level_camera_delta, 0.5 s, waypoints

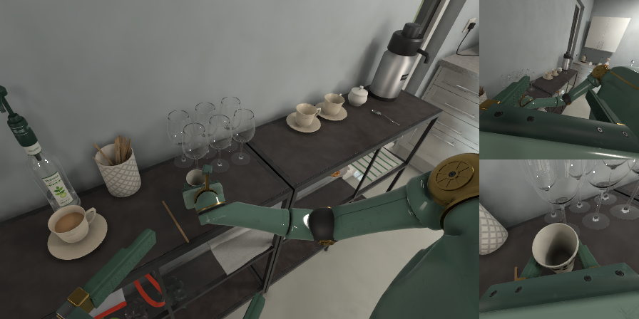R -103 681 597, -31 48 82, 93 -2 36, 56. L -28 258 114, 46 7 88, 88 8 -47, 110. Camera 730, 4 69 73, 100 -5 0

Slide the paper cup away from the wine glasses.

R525506445500499500498 L500500500
